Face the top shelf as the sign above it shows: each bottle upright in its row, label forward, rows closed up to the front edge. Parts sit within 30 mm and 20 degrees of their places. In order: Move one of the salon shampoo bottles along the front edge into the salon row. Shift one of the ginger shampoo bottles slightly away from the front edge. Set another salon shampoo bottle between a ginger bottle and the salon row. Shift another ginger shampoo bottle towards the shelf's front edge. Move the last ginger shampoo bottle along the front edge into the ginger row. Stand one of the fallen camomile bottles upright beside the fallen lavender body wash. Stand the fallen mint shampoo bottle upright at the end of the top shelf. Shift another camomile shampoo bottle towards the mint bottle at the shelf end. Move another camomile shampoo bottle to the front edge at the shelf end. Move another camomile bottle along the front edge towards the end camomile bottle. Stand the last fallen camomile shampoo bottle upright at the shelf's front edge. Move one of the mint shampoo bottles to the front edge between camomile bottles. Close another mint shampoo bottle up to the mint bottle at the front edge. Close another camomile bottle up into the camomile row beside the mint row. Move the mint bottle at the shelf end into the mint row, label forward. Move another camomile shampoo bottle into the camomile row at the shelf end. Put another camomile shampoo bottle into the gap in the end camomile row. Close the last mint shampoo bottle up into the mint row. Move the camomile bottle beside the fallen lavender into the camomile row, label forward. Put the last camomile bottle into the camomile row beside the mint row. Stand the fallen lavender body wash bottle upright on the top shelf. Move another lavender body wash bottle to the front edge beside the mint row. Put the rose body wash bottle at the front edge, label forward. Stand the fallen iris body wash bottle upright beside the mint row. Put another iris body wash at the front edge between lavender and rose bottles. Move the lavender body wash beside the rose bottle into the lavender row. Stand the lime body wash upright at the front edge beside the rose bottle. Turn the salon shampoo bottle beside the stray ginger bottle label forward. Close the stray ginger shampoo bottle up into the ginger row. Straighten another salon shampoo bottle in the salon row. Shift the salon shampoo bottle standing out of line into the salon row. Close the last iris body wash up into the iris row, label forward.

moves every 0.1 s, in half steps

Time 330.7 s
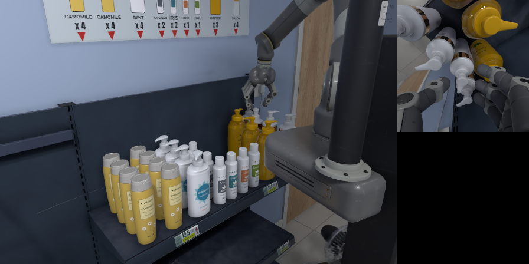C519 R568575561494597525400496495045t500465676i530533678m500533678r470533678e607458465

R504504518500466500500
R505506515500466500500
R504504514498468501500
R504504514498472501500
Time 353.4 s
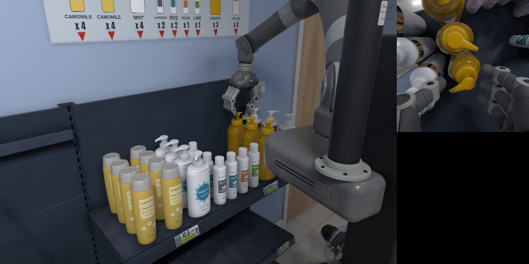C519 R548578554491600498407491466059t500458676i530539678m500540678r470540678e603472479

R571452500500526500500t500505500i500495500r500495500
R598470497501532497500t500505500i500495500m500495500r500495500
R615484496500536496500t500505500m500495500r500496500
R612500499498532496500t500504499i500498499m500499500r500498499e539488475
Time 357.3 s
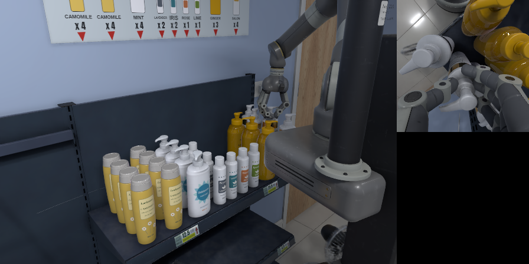C519 R583586554494600500400494502024t500480674i530506673m500528679r470519678e616469473

hold
hold
R508490507
R516486519501502502500
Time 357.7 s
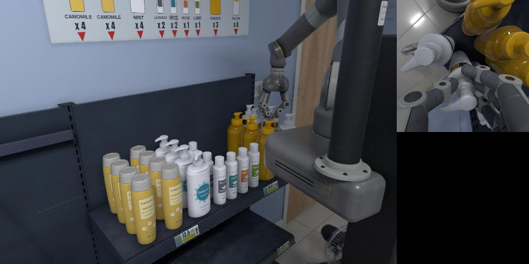C519 R584586555494600500400494502024t500480674i530506673m500528679r470519678e616469473

R522484529
R527486529
R523494516504496505500
R518504501504488509500
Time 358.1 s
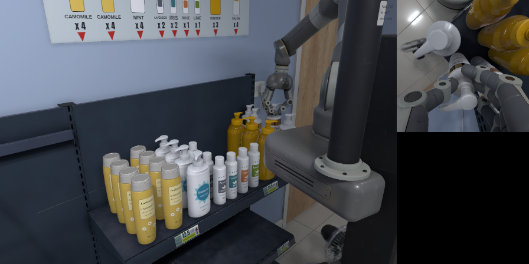C519 R589585560491600501400491500024t500480674i530506673m500528679r470519678e619472474

R507510486503482507500
R497512479502482504500e520506495
R491506486500488500500
R497500495
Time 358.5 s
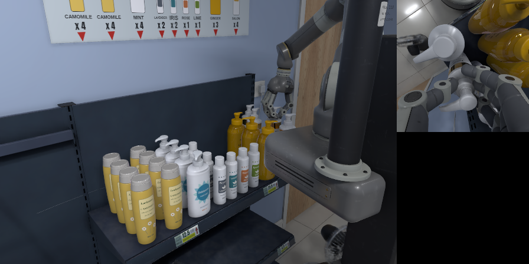C519 R588588557489599500401489489024t500480674i530506673m500528679r470519678e623473473

Rt500523490m500475491r500485494
hold
hold
hold
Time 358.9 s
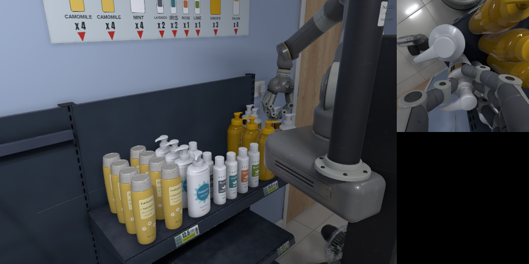C519 R588588557489599500401489490024t500480675i530506673m500528679r470519678e623474473

hold
R500492500
R503490505
R504488509
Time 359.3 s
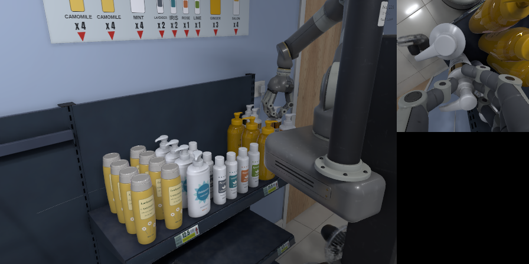C519 R589587558489599500401489490024t500480675i530506673m500528679r470519678e623474474

R501494502
R493502490500496500500
R487506477500492500500
R487510473500490500500
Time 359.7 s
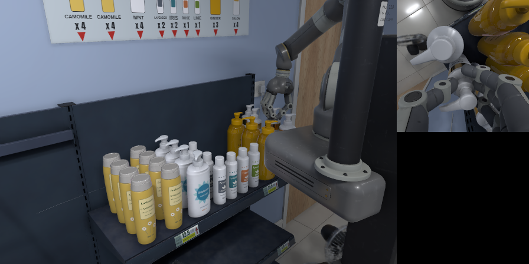C519 R587589556489599499402489486024t500480675i530506673m500527679r470519677e622473474

R491510480501492502500
R495514489t500517493m500481494r500488496
R498508496t500506498m500493498r500496498
R497502499t500499500i500501500m500501500r500501500
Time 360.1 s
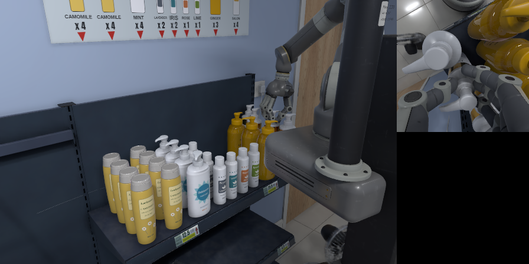C519 R586591554489599499402489483026t500479675i530506673m500528679r470520678e623473473

R497502499t500498500i500502500m500502500r500502500
Rt500497500i500504501m500503500r500503500
R497502499t500496500i500505501m500503500r500504500
Rt500486500i500521503m500510499r500513500
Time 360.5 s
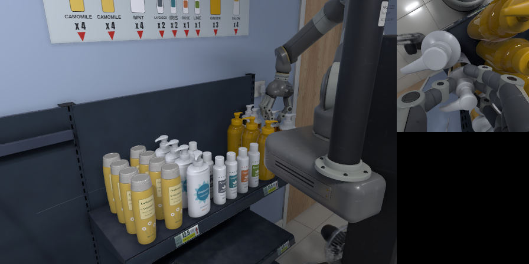C519 R586591554489599500402489483033t500476675i530510674m500532679r470524678e623473473

Rt500484501i500522504m500507499
Rt500488500i500518503m500502499r500508500
Rt500495500i500510502m500497500
Rt500500501i500505501
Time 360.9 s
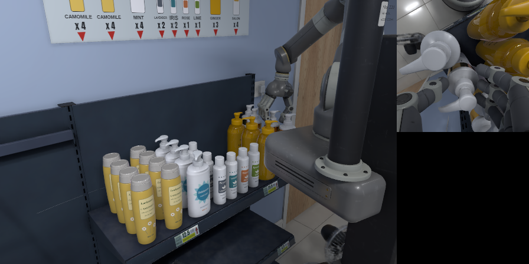C519 R585591553489599499402489483050t500463675i530532677m500536678r470534678e623473473

Rt500501501
hold
Ri500501500
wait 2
R500486500499504498500t500498500i500503500m500502500r500502500
R500470500499510498500
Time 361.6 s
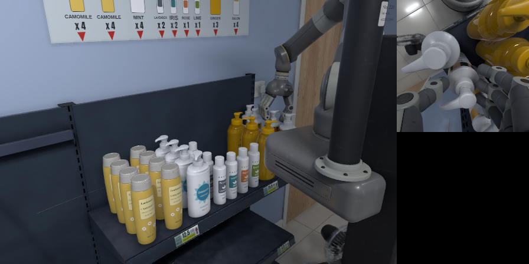C519 R586589554489599499402489485049t500463676i530535678m500535678r470535678e622473473

R498464496502520499500
R497464495502532499500
R497468497499540498500
R493472499499542498500
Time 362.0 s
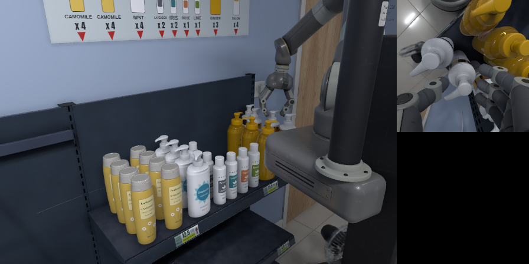C519 R585582553490600502401490511051t500462676i530536678m500536678r470536678e619467469

R493476499499546498500
R493478499499550498500
R491480500499554498500e479482492
R490482502499560498500
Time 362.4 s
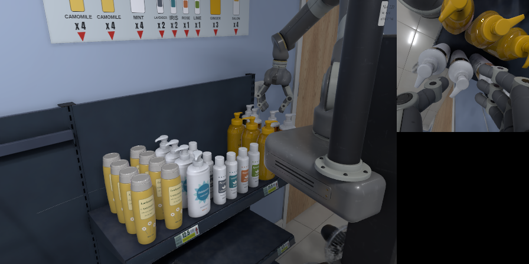C519 R583577553493600505413492549051t500462676i530536678m500536678r470536678e614462466

R489484505500568500500
R485486507500574500500
R484490509498576501500
R485492511498578501500
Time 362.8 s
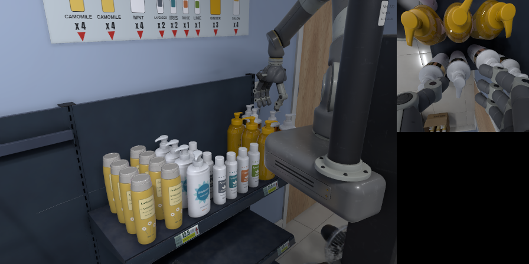C519 R580575555497600507453492588051t500462676i530536678m500536678r470536678e606459466

R485494511500580500500
R483496510500580500500
R481498511500578500500
R482498513500578500500e466504511
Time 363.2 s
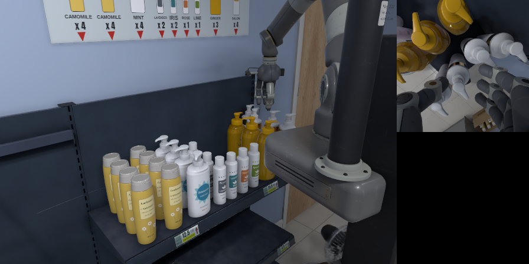C519 R577574557501600508512492599051t500462676i530536678m500536678r470536678e597458467

R484498512500580500500e468508512
R484498512500580500500
R482500513500578500500
R483500515500578500500
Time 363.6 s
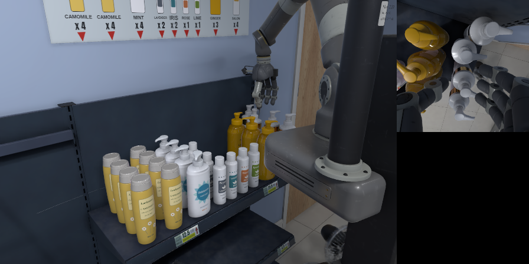C519 R573574560505600505567493574051t500462676i530536678m500536678r470536678e589460470

R484500514500578500500
R484500512500578500500
R484502512500580500500
R484504512500580500500e474518516
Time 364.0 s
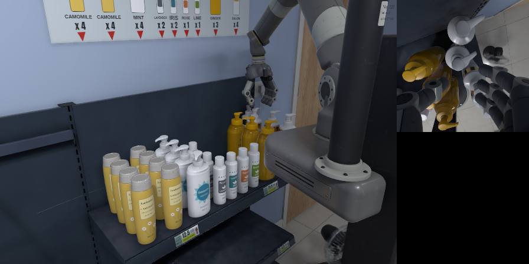C519 R569574563507600501597493522051t500462676i530536678m500536678r470536678e582463473

R484506512500580500500e477520517
R484504514502578499500e475520514
R484506514503578501500
R485506511501578502500
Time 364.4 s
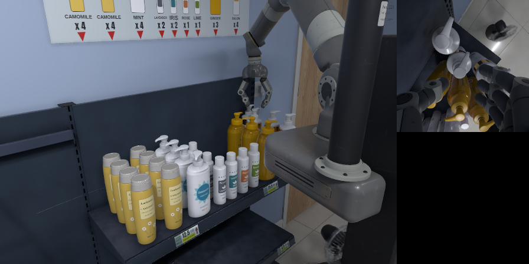C519 R566575566506600498592494462051t500462676i530536678m500536678r470536678e576468477

R487506510500574500500
R490506511502566499500
R490506507502550499500
R494502505500534500500
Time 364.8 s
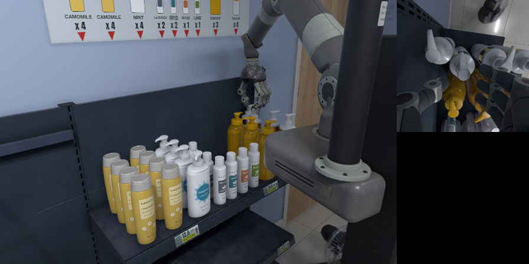C519 R563576567505600496569494428051t500462676i530536678m500536678r470536678e572472479

R497500503501518502500
hold
hold
hold
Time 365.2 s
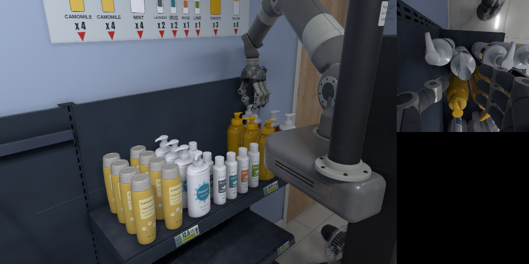C519 R563576568503600496563494423051t500462676i530536678m500536678r470536678e571472479

R502534499500496500500
R505568496t500505500i500496500m500496500r500496500
R505572496t500513500i500488500m500488500r500488500
R502552499m500488500
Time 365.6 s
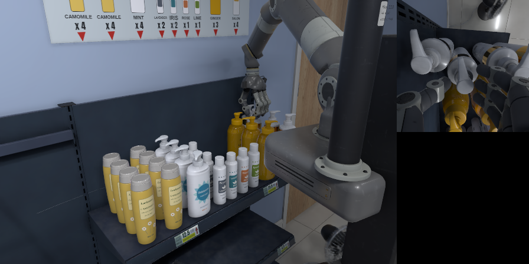C519 R564589567504600495564494424037t500469676i530529678m500529678r470529678e571476482

R499528498t500513500i500488500m500488500r500488500
Rt500513500i500488500m500496500r500488500
R499500503t500500499i500489500m500501499r500489500
R499502503t500510495i500498498m500492497r500498498
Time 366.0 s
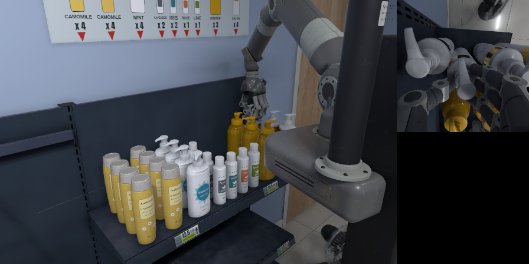C519 R563591567504600496564494424029t500475677i530519679m500528679r470516678e571477483

Rt500521490i500495496m500484495r500496496
Rt500529486i500491495m500480494r500493495
R499500503t500525489m500481494r500494497
Rt500518493i500491497m500482495r500499500
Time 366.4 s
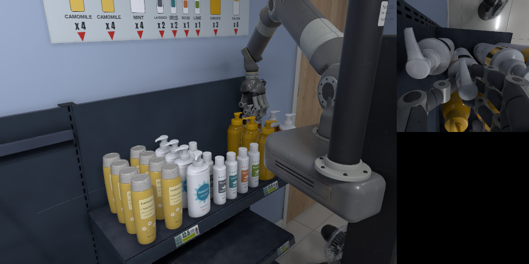C519 R563591568504600495564494424025t500479675i530520677m500527678r470510673e571478483

Rt500519492i500490497m500481495r500500501
Rt500522490i500489496m500479494r500499500
Rt500525489i500487496m500478493r500497499
hold
Ri500486495m500477493r500498499
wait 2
R500498500
R500492500
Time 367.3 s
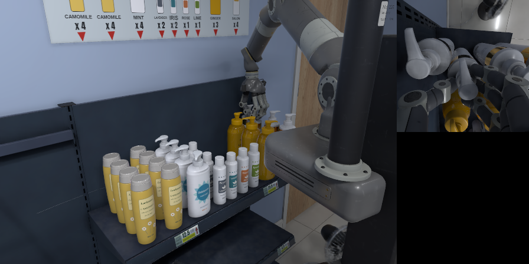C519 R563591568504600495564494424025t500479675i530520677m500528678r470508673e570478483

R500484500
R500474500e508486494
R500468500502498499500e507484492
R502476499
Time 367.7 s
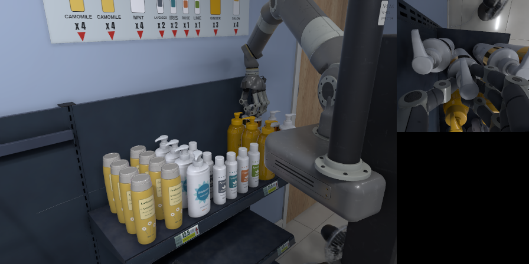C519 R563587568504600496565494424025t500480675i530521677m500528679r470508673e572476482

R500482500
R498490501
hold
hold
Rm500475492
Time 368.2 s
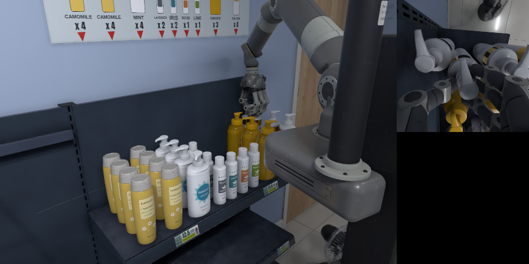C519 R563586568504600496565494424025t500480675i530521677m500528679r470508673e572475482

R501492497
R500490496500496500500
R501488497500494500500
R504490498502494499500
